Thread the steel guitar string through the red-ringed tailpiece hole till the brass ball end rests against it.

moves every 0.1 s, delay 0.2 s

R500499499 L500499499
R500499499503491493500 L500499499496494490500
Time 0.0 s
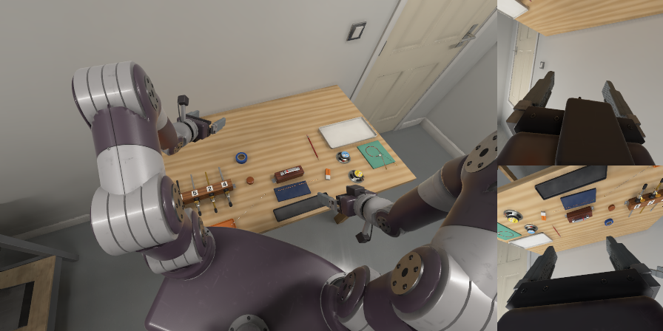C558 R568664321479576561404494475094e575552276 L466645386535548581408503538094e454555309

R500499499507477481500 L500499499489485474500
R500499499509467473500 L500499499484479463500
R500499499510465471500 L500499499483477460500
R500499499510464471500 L500499499483477460500
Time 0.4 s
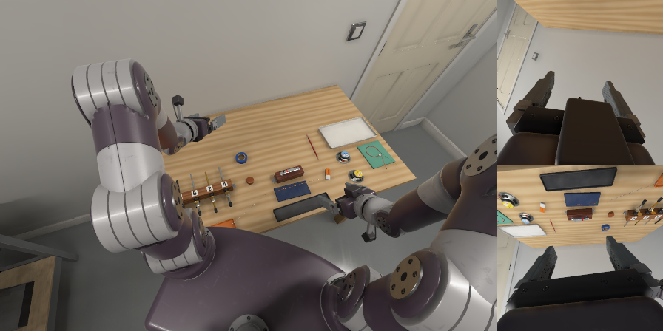C558 R568664322479576561421523444094e574552275 L466645386535548580411544513094e453555310

R500499498510465471500 L500500498484477461500
R500499499510465471500e497501496 L500499499484477461500e500499502
R500499499510465471500e499500499 L500499499483477460500
R500500499510465471500e500500500 L500499499483477460500e499498502
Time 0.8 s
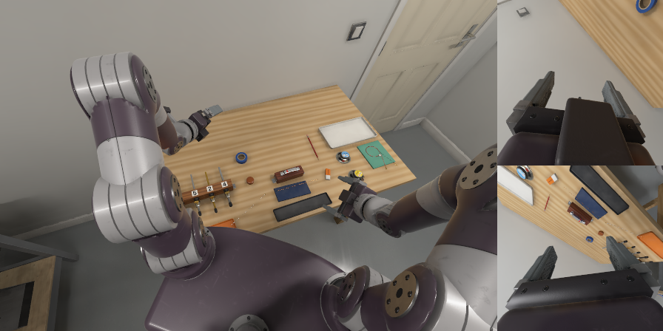C558 R568664322479576562467554422094e572553272 L466645386535548581446580476094e453554312

R500500499510464471500 L500499499483477460500
R500499499510465472500 L500500499483477461500
R500499498510465472500 L500499499483477461500
R500499498510465471500 L500499498484477461500
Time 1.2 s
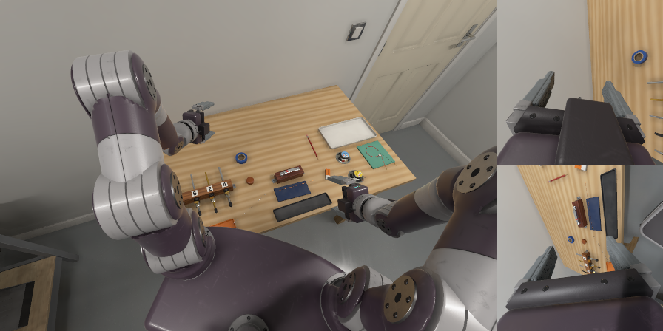C558 R568665322479576561534565432094e570554270 L466645386535548581510583446094e453554314

R500499499510465471500 L500499498484478461500
R500499499508474478500 L500499499488483470500
R500500499503488490500 L500499499494492486500
Re515491522 Le498499505
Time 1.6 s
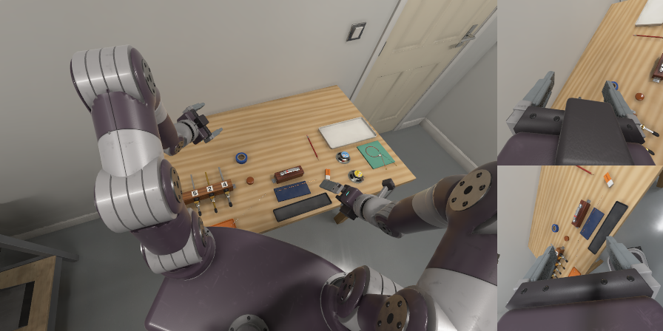C558 R568665322479576562581549468094e567556266 L466645386535548581565550443094e452553315

hold
hold
L500500499500500500500
L499499498
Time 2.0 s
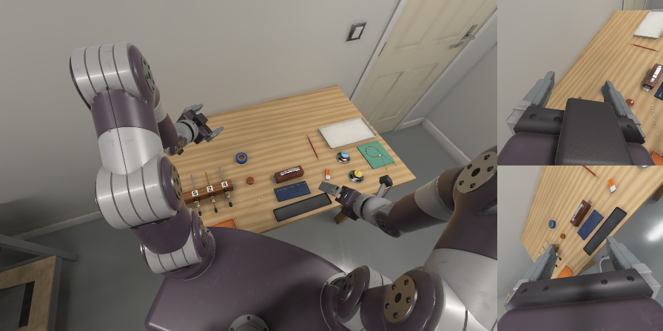C558 R568665321479576561583547470094e571554271 L466645386535548581567547443094e452553315

hold
R500499498
R500498497 L500498498
hold
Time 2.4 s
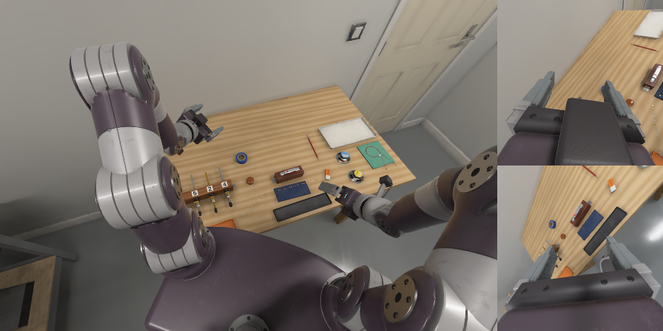C558 R568665322479576561583547470094e571554271 L466645386535548581567547443094e452553316

R500499498 L500498498
L500499498
hold
L500499499500500499500
R498499499501499500500 L500499499495493487500
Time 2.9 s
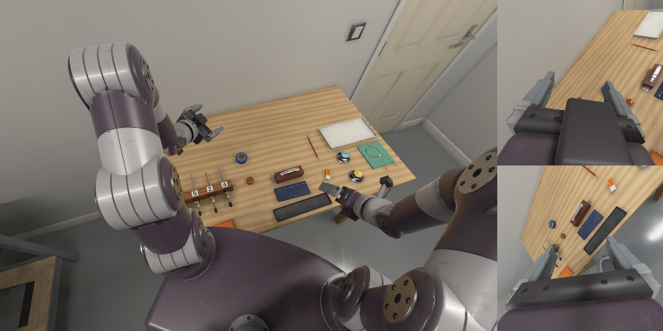C558 R568665321479576561583547470094e571554271 L466645386535548581567547443094e452552315

R496499500502497500497 L500499499488484472500
R492499501504493499500 L501499499489486475500
R489499502506489499497 L502499500495494487495
R485499503508486499500 L505498501499499494500
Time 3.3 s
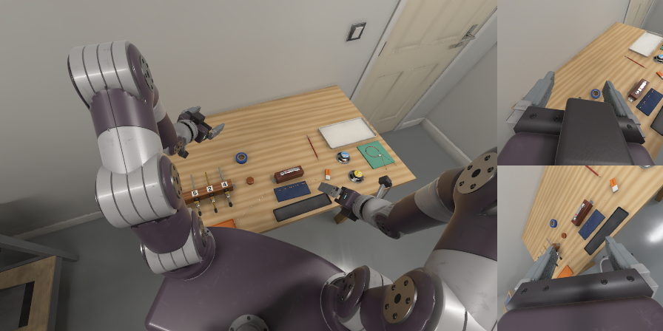C558 R566665322475574563585547478088e571554271 L466645386535548580586518452093e452552316

R483499504509485499497 L507498502499501495496
R481498504509484499500 L509498502498501493500
R481498504509483499497 L510497503498501492496
R481498503509483499500 L511497503498501492500
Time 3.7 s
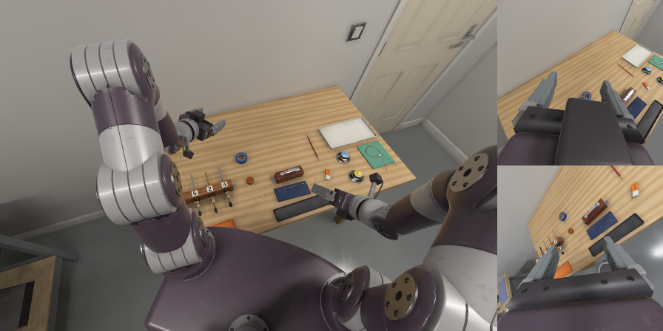C558 R558664324462567564588547503082e572558273 L469644387540546579587508451081e452553318

R481499503509483499500 L511497503498502492495
R481499503509483500500 L511497503498502491500
R480498502508483500494 L511497503497502491496
R480498502508483500500 L511497503497501491500
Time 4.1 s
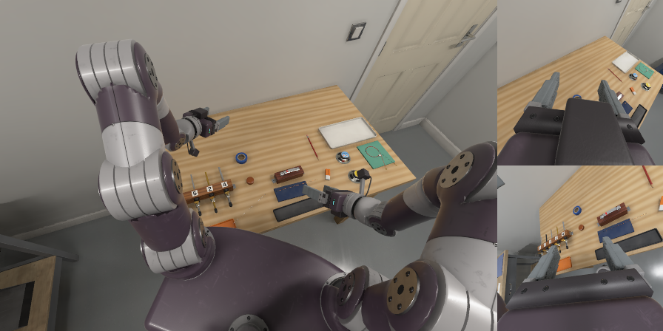C558 R550664326447559561585544531076e574562277 L474644389547544576586496449072e452554320

R480499502508483500497 L511497503497501492495
R481499502508483500500 L511497503497502492500
R481498502508483500497 L511497503496502492496
R481499501508483500500 L510497503496502492500
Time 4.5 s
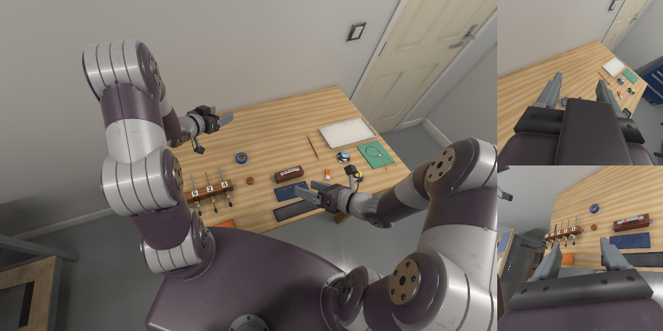C558 R543664327435554554576539553073e574565282 L478643390553542574584484448067e453555322

R481499501508483500497 L510497503496502492496
R481499501508483500500 L511497502496502492500
R481499501507483500497 L511497502495502493495
R481499501507483500500 L510497503495502493500
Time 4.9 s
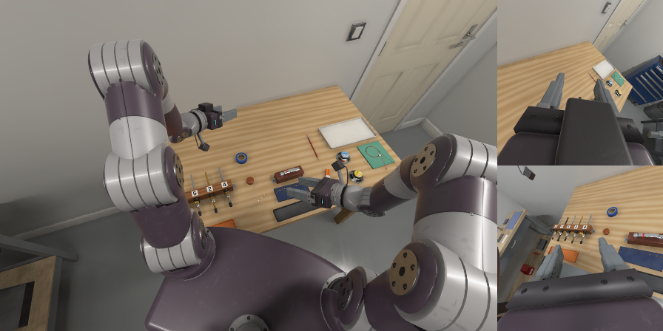C558 R534664328423549541559531574067e572569287 L483642392560540570580471448059e453556324

R482499501507482500497 L510497503495502493496
R482499501506482500500 L510497502495502493500
R481499501506482499497 L511497502495502493495
R481499501506483500500 L511498502494502493500
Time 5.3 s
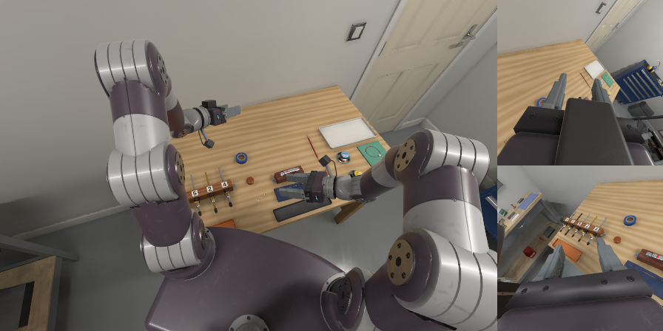C558 R525664329414546522535522591058e569572293 L487641394566539564575458449044e454557326

R482500500506483500497 L511497503494502493496
R483500500506482500500 L511497503494502494500
R483500500505482499497 L511497502494502494495
R483500500505482499500 L510496502494502494500
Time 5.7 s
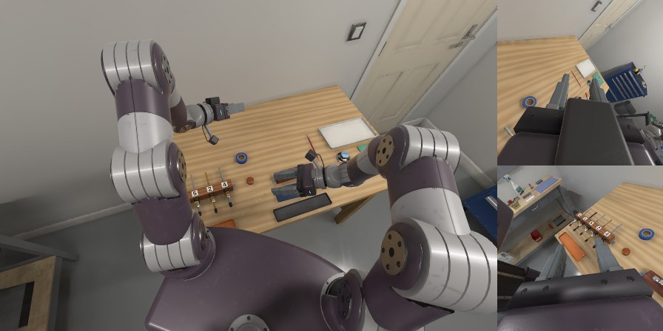C558 R518664330411545505513515598055e565575298 L492641396571538560569447451041e455558328

R483500500505482499496 L510497502493502494496
R483500500505482499500 L511497502493502495500
R483499500504482499497 L511497502493503495495
R483500500504482499500 L511498502493503495500
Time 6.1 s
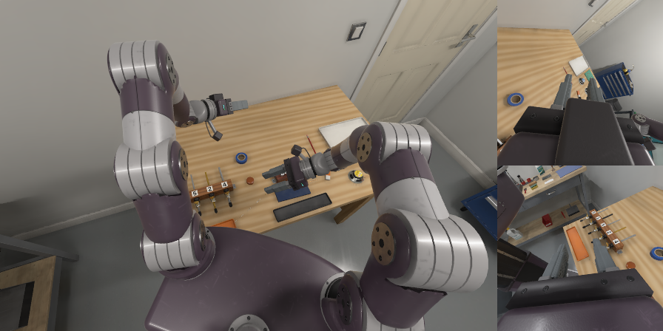C558 R511664330413547484486508599048e559578303 L496640397576538554563437455032e457559330

R484500501504483499497 L510497502493502495496
R484500501504483498500 L510498502493502495500
R484500501504482498497 L511497502493502496496
R484501500504482498500 L511497502492502496500
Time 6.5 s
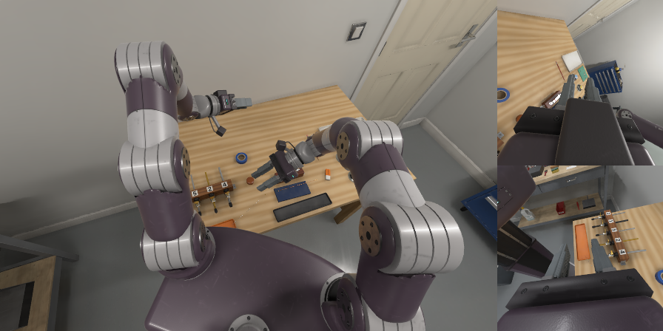C558 R504664331421551464461503592042e551582308 L500639399580537547557428460023e458561332

R485501500504482498500 L510497502492501496496
R487500501503484498500 L510498501493501497500
R489500501503486498497 L509497501494502497500
R492500500502490499500 L507498500495502498500
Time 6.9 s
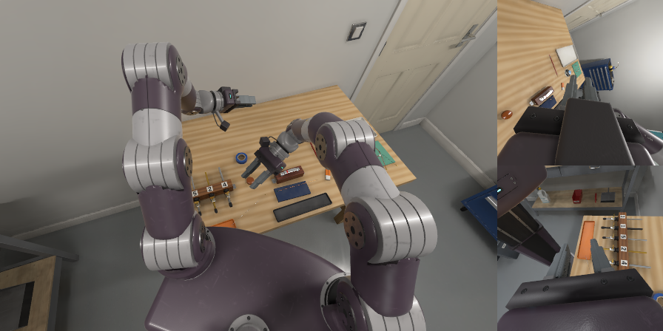C558 R497665332435555448438501578039e543587311 L504639400583538541552421468015e459562333

R495500499502493499500 L505498500497501499500
R498499499 L503498499499500499500
hold
hold
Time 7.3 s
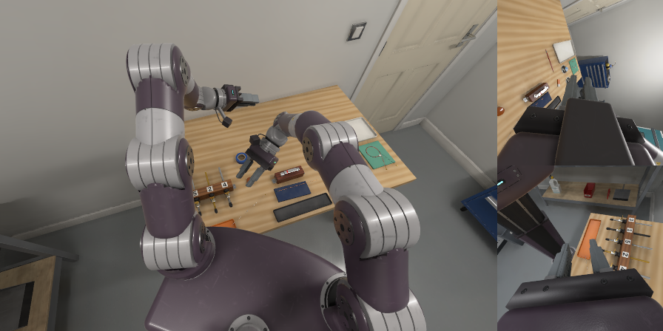C558 R495665332442558442429500571036e540590313 L507638401585538537550418472015e460563334

hold
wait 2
R501500499 L502499499
R502500499
R502499499
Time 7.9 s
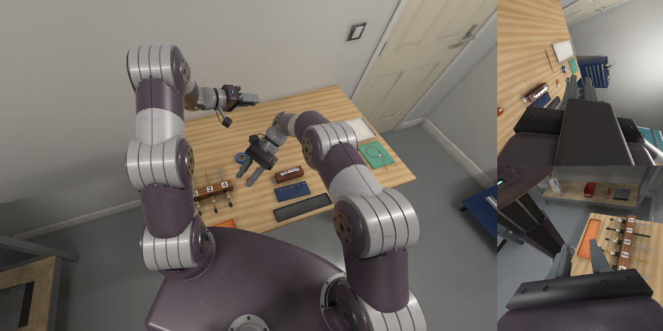C558 R495666333442558442429500571036e540590313 L507638401585538538549418471015e460563335

hold
hold
hold
R500501498e500503502 L501501498e500503501
R500505498e500507502 L501505498e500507501
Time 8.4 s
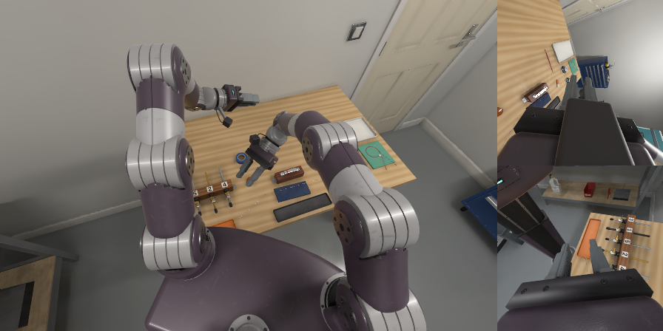C558 R495665333442558442429500571036e540590313 L507638401585538538549418471015e460563335

R501510499e500512502 L501510499e500512501
R501515499e500517502 L501514499e500516501
R501519499e500520502 L501519499e500519502
R501521498e500522502 L501520498e500520503
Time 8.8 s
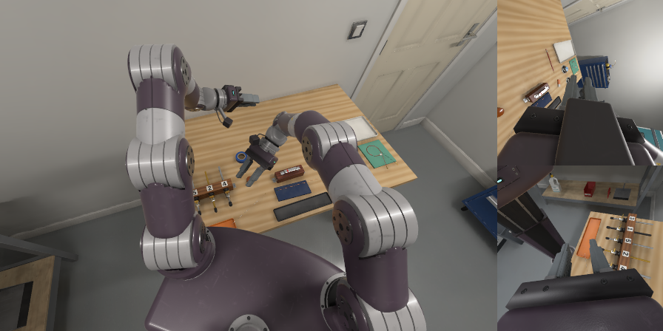C558 R495666333442558442429500571036e540589313 L507639401585538538549418471015e460562335

R501518498e500519502 L501517498e500518502
R501514498e500517501 L500514498e500516501
R500514498e500517501 L500514498e500517501
R500515499e500518501 L501515498e500518501
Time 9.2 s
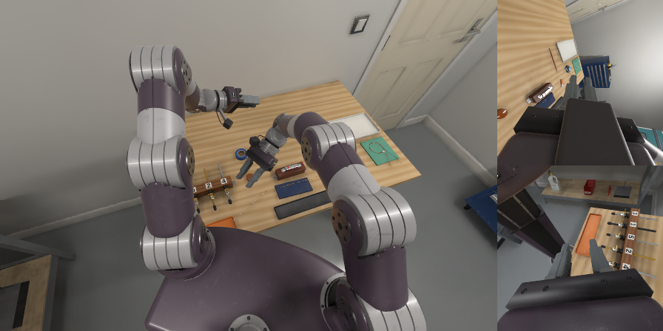C558 R495667333442558442429500571036e540591313 L507640401585538538549418471015e460564335

R501514499e500517501 L501514499e500517500
R501515499e500518501 L501515499e501518500
R501516498e500518501 L501516499e500518501
R501516498e500518501 L501515498e500517501
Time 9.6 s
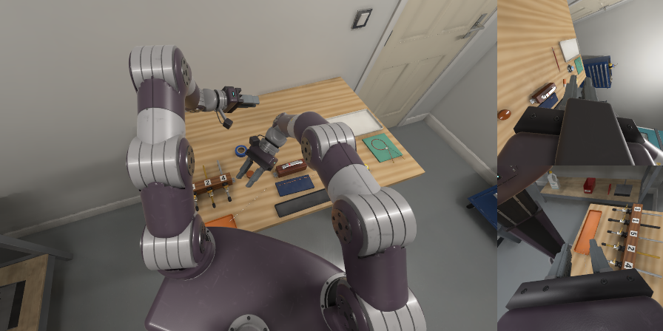C558 R495667333442558442429500571036e540591314 L507640401585538538549418471015e460564335

R501516499e500518502 L501516498e500518501
R501516499e500518501 L500516498e500518501
R500515498e500518501 L500515499e500517501
R500514498e500517501 L501514499e500516501
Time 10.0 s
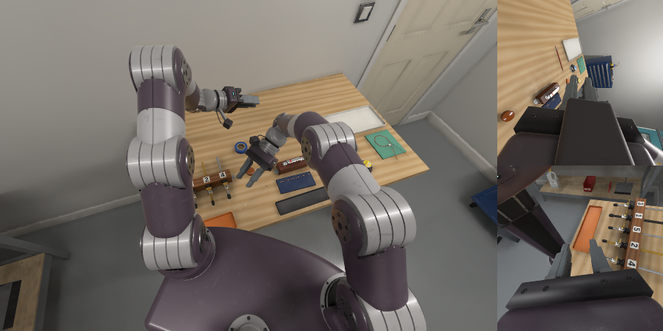C558 R495667333442558442429500571036e540591314 L507640401585538538549418471015e460564335

R501514498e500516501 L501514498e500516501
R501514499e500517501 L501514498e500516501
R501514499e500517501 L501514498e500516501
R501514499e500516501 L501513499e500516501
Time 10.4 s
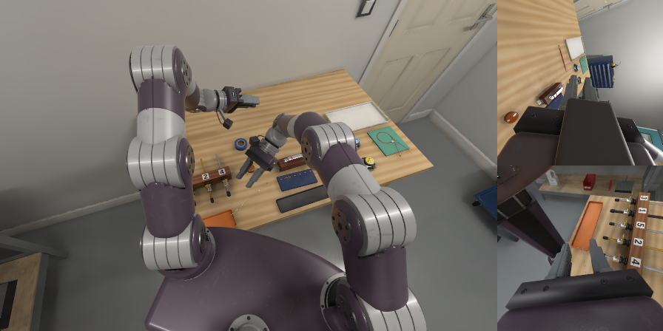C558 R495667333442558442429500571036e540591314 L507640401585538538549418471015e460564336

R501514498e500516501 L501513499e500516501
R500514498e500516501 L500514499e501517500
R500515499e500518501 L500515498e500517500
R501516499e500519501 L501516498e500518501
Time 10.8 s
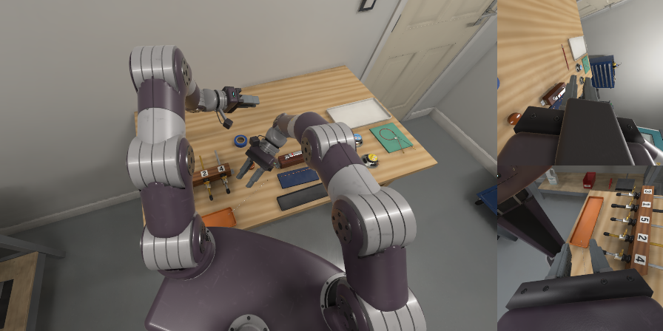C558 R495667333442558442429500571036e539591314 L507640401585538538549418471015e460564336

R501515498e500518501 L501515499e500517501
R501514498e500517501 L501514499e500517501
R500514499e500517501 L500514498e500516500
R500516499e500518502 L501515498e500517501
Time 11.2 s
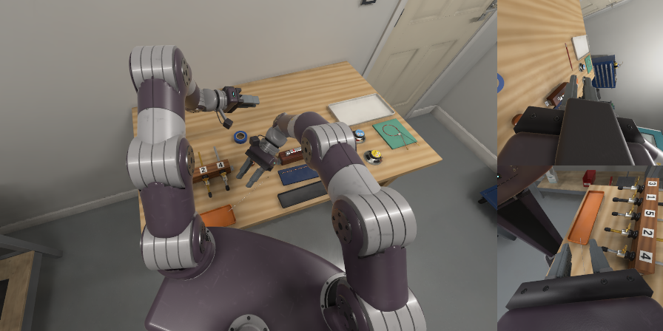C558 R495667333442558442429500571036e540590314 L507640401585538538549418471015e460563335

R501515499e500517501 L501514499e500516501
R501514499e500516501 L501514499e500516501
R501514499e500516501 L500514498e500516501
R500514498e500516501 L500513498e500516501
